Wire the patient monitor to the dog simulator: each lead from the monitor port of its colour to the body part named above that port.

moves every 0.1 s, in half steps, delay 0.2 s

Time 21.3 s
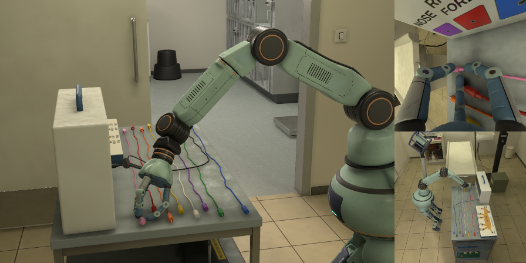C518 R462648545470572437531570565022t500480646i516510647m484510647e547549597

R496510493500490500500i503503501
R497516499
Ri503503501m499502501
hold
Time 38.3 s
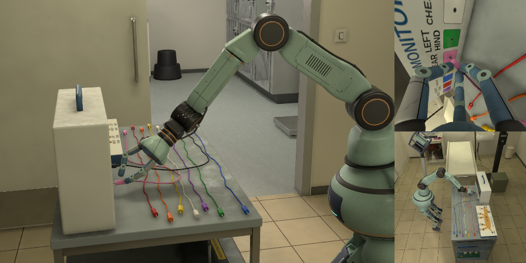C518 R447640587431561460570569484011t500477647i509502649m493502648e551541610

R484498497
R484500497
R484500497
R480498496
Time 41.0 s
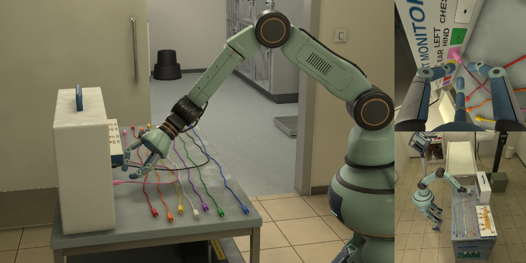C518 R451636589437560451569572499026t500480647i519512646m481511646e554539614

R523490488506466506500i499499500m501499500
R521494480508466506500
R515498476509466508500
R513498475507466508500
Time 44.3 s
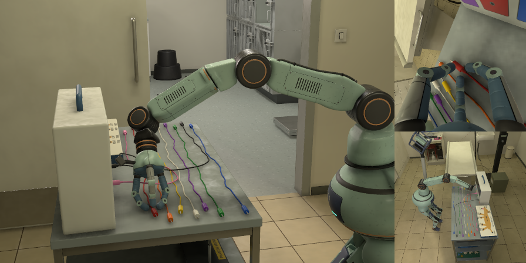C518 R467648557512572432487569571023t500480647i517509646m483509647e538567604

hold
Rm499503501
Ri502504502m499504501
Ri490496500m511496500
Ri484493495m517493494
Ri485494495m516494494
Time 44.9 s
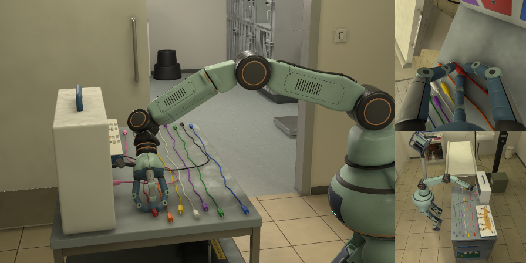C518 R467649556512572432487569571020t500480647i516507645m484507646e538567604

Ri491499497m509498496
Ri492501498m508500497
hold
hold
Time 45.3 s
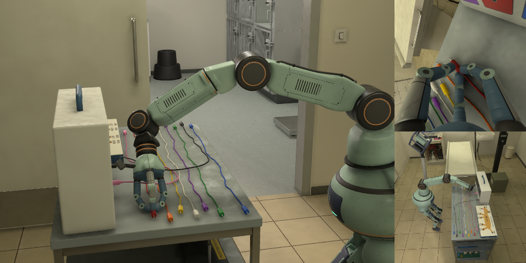C518 R467649556512572432487569571009t500481647i509503645m491502645e538567604

hold
hold
Ri493501497
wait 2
R499484503497502499500
R500468506497506497500
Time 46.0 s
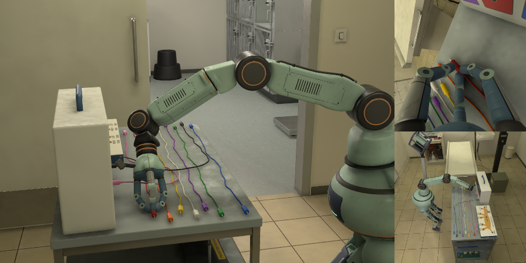C518 R467649556512572432487569571010t500481647i509503646m491503646e538567604

R501458508496516495500
R500458506496522493500
R499472504498514494500
R499490503
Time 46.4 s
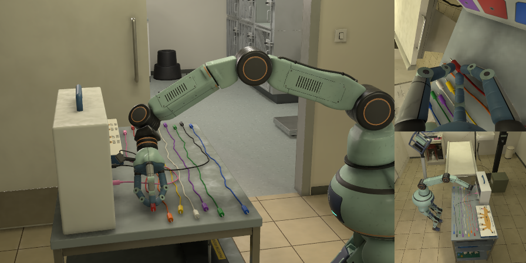C518 R467642557508570429495571570010t500481647i509504646m491504646e541560605

hold
hold
R500500500497508499500
R497498499496514495500
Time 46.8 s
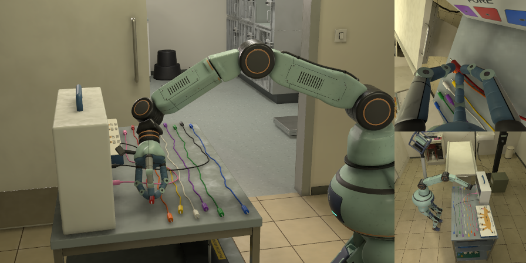C518 R467640558507569428499572570010t500481647i509504646m491504646e541559606

R496496499495522491500
R496498499494528489500
R497496499492532488500
R497496497492534488500
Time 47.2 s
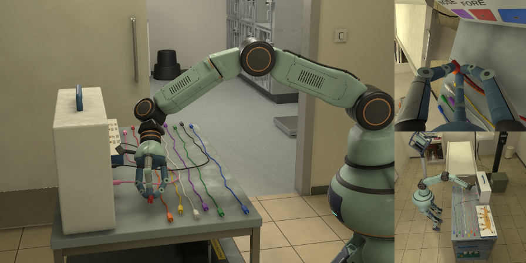C518 R466639557499567425514574566010t500481647i509504646m491504646e542556606

R497498497494534487500
R497496497494534487500
R497498497492534488500
R495498497492534490500
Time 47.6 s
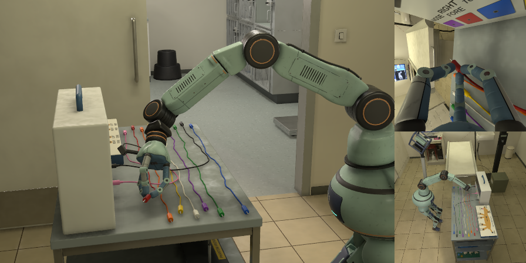C518 R465638557486563423537575555010t500481647i509504646m491504646e545550607

R495500497494534489500
R495500497494534487500
R497502499492534488500
R496502499492534488500
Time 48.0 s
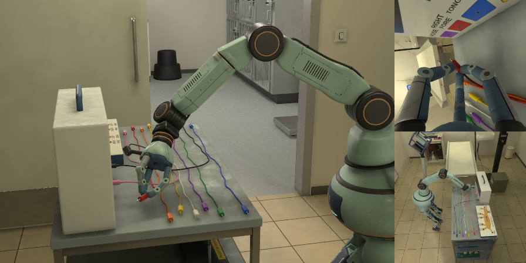C518 R464638556473561425554574541010t500481647i509504646m491504646e548546606

R495504497494534487500
R495504497494536487500
R495502497492534488500
R495502497492534488500
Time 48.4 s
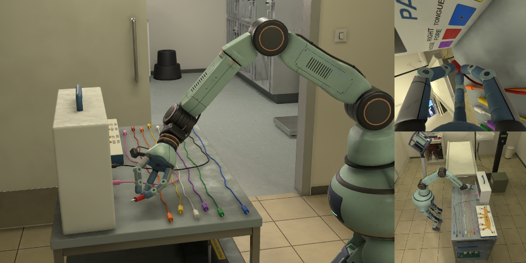C518 R462639556460559430569570520010t500481647i509504646m491504646e551542604

R495502497494534487500
R497502497494534487500
R495504497492532490500
R492504496495530491500
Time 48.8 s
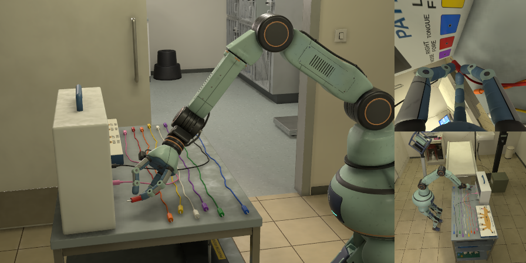C518 R461639556448560439577564497010t500481647i509504646m491504646e553539601

R486506496498520492500
R482508495499510496500
R486506496497504499500
hold
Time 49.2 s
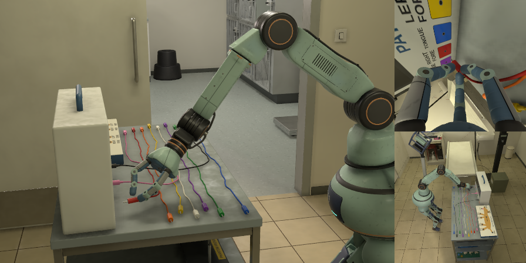C518 R458641555441561447579558480010t500481647i509504646m491504646e553540599

hold
hold
hold
R495500497499504503500
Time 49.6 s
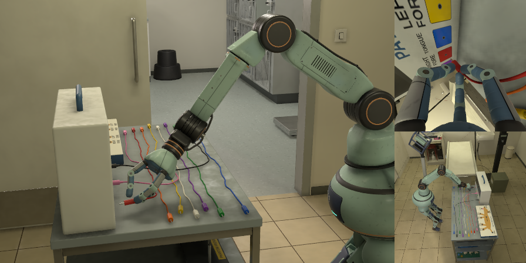C518 R457641555441561446579558479010t500481647i509504646m491504646e553540599

R491500497496508506500
R490500495494510508500
R489500497496510508500
R489500497497506503500
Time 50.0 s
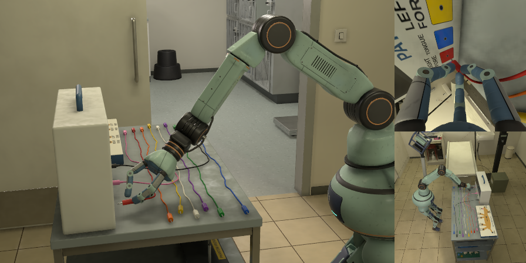C518 R455641554437557448576560474010t500481647i509504646m491504646e552541598

R489500497
R487500500
R487500500
R487500498
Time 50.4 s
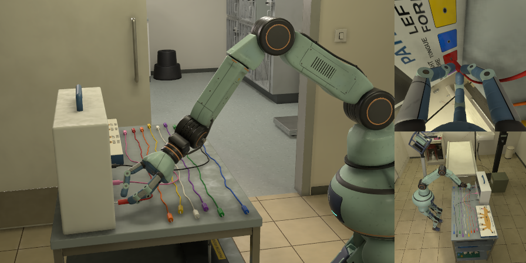C518 R453641554434555449574561471010t500481647i509504646m491504646e551542597

R484498497
R482498497
R484498497
R480498496i492497496m507495496
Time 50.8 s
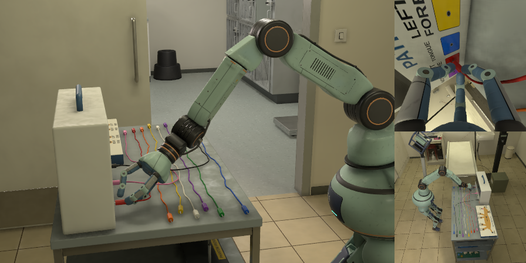C518 R451641554435556449574560471012t500481647i509507646m492507646e550544597

R479498494i492495496
R482500497
R487498498
R487498498
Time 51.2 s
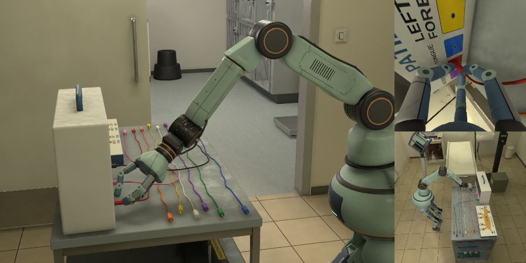C518 R449640553435556448574560471013t500481647i509508646m492508646e550544597

R489498499
R497500499
R506504498
R506504498
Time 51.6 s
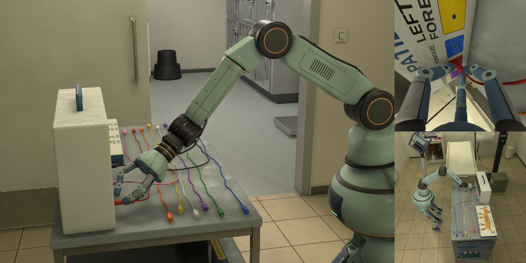C518 R449640553435556449574560471013t500481647i510508646m492508646e550544597

Ri492497496m507496496
Ri493499497m507498497
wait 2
R513492508501498502500i509506501m490506501
R526484517503496501500i510507500m488507501
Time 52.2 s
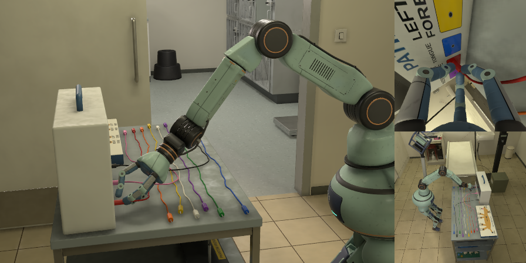C518 R450641553434555449574561471011t500481647i509505646m492505646e550544597

R532482519506486504500i512507501
R530484520509476510500i504502501m495503501
R529486518512470511500m501500500
R532488519514468510500m502499500
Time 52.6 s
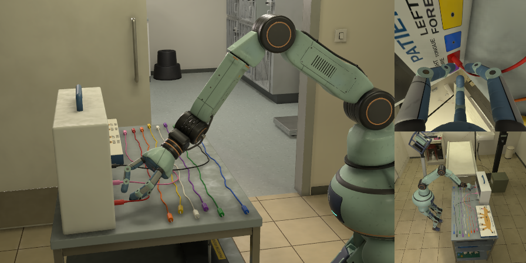C518 R455637556437555446574564478026t500481647i518511646m481511647e553539600

R533490517512466511500i498499500
R533494517511468509500
R530494515511468509500
R530494515512468511500
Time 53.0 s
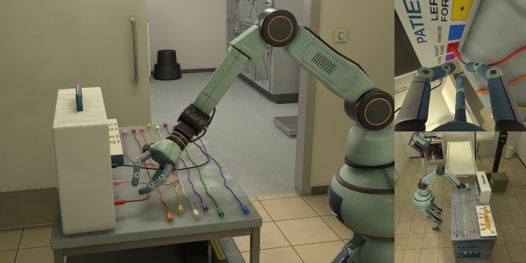C518 R463635560446556437571571502024t500480647i517510647m483510647e555536605

R530496515512468511500
R532498515514468510500
R532498513514468510500
R530496513512468511500
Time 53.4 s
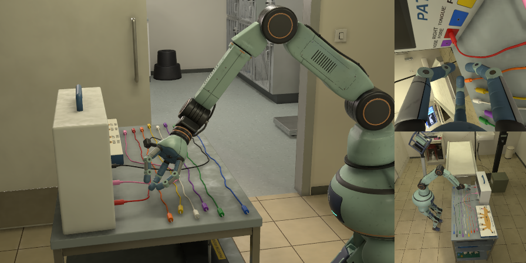C518 R470634563457558431561575525023t500480647i517510647m483510647e557535608

R530496513512468511500
R532496513512468511500
R532496513512468511500
R532500513514468510500
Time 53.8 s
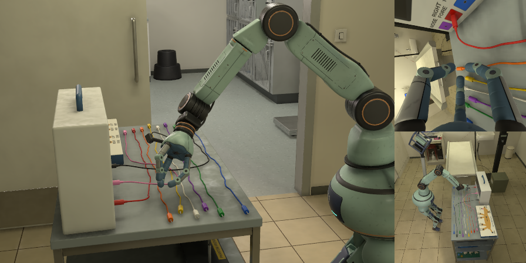C518 R477634566469562428546576546023t500480647i517510647m483510647e558533610

R531506511514468510500
R530512509512468511500
R523522505512468511500
R515530499511472509500
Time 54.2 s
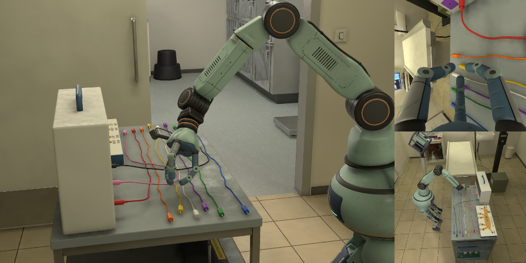C518 R485634569481568429527573563023t500480647i517510647m483510647e559532611

R506534494508482504500
R500532494503492503500
R499518496
R502506499500500500500
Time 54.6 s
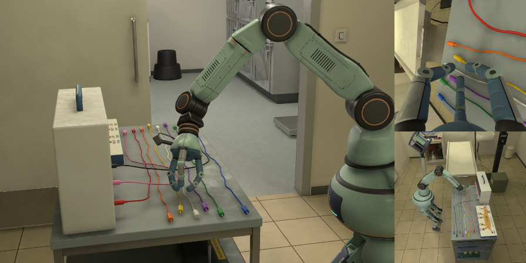C518 R487641568489572431511570571023t500480647i517510647m483510647e555536610

R502500499
hold
hold
hold
